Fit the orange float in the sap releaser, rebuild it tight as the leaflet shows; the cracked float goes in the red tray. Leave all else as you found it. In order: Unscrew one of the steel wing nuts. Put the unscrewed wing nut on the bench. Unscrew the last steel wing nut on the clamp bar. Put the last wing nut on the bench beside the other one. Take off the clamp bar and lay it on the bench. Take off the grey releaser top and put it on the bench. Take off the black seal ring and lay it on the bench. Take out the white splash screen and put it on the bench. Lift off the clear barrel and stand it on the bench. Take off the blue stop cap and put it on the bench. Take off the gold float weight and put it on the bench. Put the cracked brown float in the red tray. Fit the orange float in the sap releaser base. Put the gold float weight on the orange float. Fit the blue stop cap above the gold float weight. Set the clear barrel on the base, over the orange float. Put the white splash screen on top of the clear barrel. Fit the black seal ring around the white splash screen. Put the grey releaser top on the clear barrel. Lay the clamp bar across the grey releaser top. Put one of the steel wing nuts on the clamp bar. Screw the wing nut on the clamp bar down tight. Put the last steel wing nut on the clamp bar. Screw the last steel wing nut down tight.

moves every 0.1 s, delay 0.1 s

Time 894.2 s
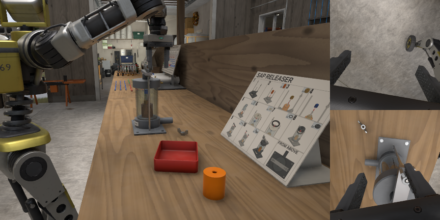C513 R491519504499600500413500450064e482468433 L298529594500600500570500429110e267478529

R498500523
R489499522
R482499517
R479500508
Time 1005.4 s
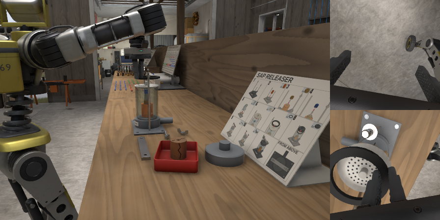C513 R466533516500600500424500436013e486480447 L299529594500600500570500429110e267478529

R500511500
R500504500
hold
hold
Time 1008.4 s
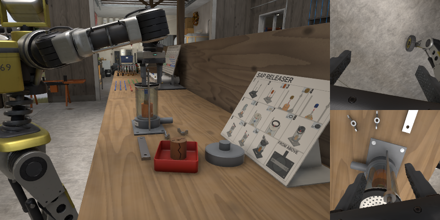C513 R486537495500600500421500439066e487486423 L299529594500600500570500429110e267478529

R538515461500502500500
R538515461500502500500
R538515461499503500500
R538514461499503500500
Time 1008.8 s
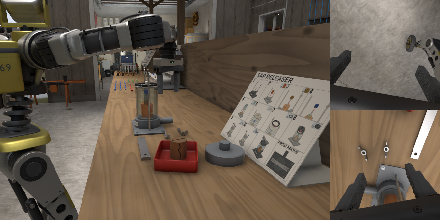C513 R503543478499600500419500442066e484492409 L299529594500600500570500429110e267478529

R538515461500502499500
R538515461500502499500
R538514461500503500500
R538514462500503500500e495502491
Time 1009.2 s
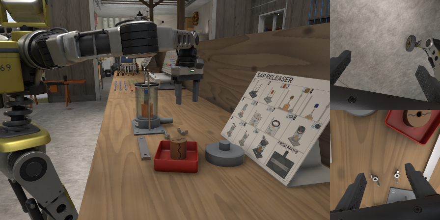C513 R520550461499600501416500445066e480496401 L299529594500600500570500429110e267478529

R537515462500502499500
R538514461500502499500
R536516463499503500500
R531520469
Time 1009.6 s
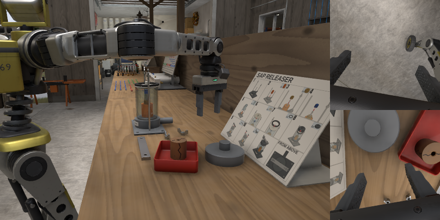C513 R537556444499600500414499448066e480498400 L299529594500600500570500429110e267478529

R523522477500501499500
R513522488500501499500
R505517496
R501509500
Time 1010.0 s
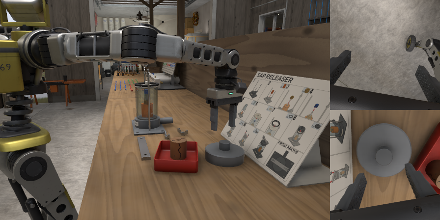C513 R543565437499600500414500449066e481499402 L299529594500600500570500429110e267478529

hold
hold
hold
R501506497
R502513494
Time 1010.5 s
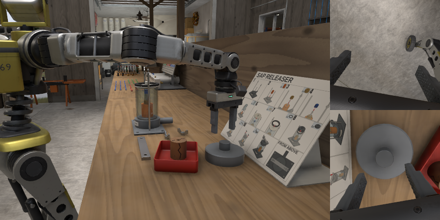C513 R543566437500600500414500449066e481500402 L299529594500600500570500429110e267478529

R502518494
R502520495
R502520497
R501517498
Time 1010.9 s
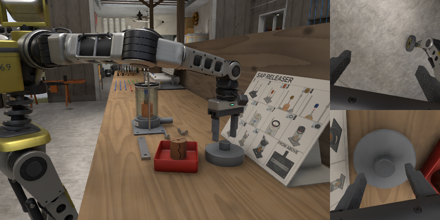C513 R544574435500600500414500449066e482502403 L299529594500600500570500429110e267478529

R500513500
R500509501
R500505500
hold
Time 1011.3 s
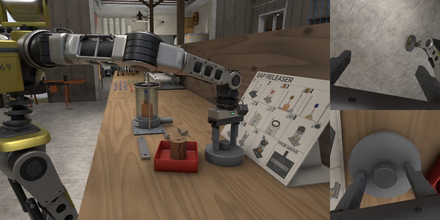C513 R544580435500600500414500449066e482503404 L299529594500600500570500429110e267478529

hold
R500500500500500500460
R500500500500500500460
R500500500500500500460
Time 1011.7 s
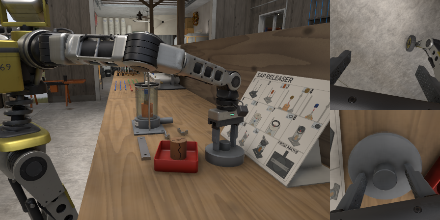C513 R544580435500600500414500449036e482503404 L299529594500600500570500429110e267478529

R500500500500500500490
R500498500500500500490
R500489500500500500490
R500478501
R497466506
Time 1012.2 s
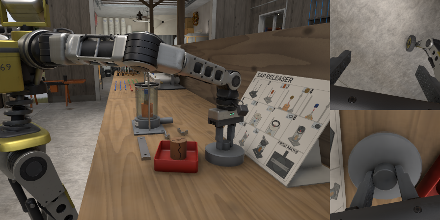C513 R544577435500600500414500449035e482502403 L299529594500600500570500429110e267478529

R494458512e497487494 Le500501500
R491458520
R487464529
R483471537
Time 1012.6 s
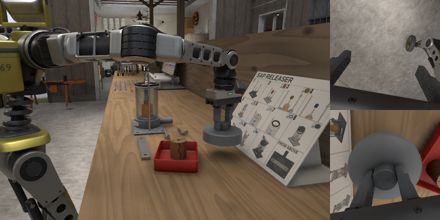C513 R541560441500600500414500449035e481498402 L299529594500600500570500429110e267478529

R480475543
R478476546
R478477546
R478477546e507489520
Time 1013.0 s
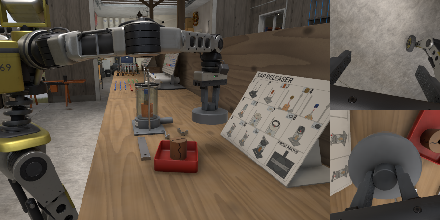C513 R532549460500600500414500449035e484494408 L299529594500600500570500429110e267478529

R478477546e507485524
R478477546
R478477546
R478477546
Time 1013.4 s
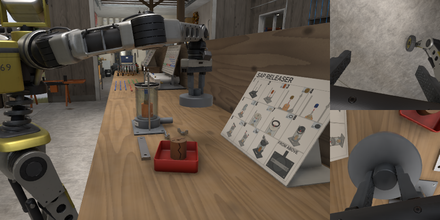C513 R522540480500600500414500449035e487489420 L299529594500600500570500429110e267478529

R478477546
R479476546
R479476546
R478477546
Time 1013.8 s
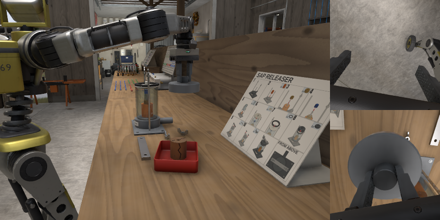C513 R513530500500600500414500449035e487483436 L299529594500600500570500429110e267478529

R478478545
R477478544e491486539
R474480539e489485536
R468484529
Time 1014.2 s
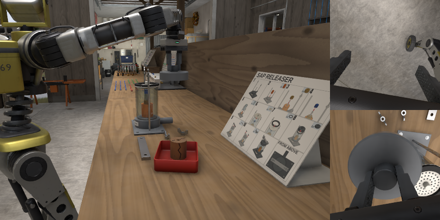C513 R503520520500600500414500449035e484477453 L299529594500600500570500429110e267478529

R462488517
R456493505
R452498497
R460509494
